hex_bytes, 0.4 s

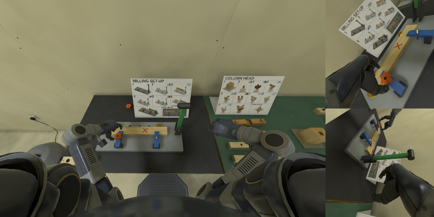R 271 513 239, 15 82 56, -96 0 26, 36, tips 15 11 124, 15 82 126, 6 43 74, -10 40 66, -21 39 59. L -279 622 260, 3 100 -1, -48 1 -88, 39, tips 18 -10 125, 15 -85 126, 7 -44 68, -10 -42 59, -22 -41 53. Base. Head 0 54. Camera 715, 0 81 58, 100 0 0

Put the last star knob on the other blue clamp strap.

7FE7FF803800800800A0A8008008008008008008008008008008008008008008005FD44D73E8C4A6329A92D7EC7FE80180280E8017F37FF82480180282180A816822800800800800800
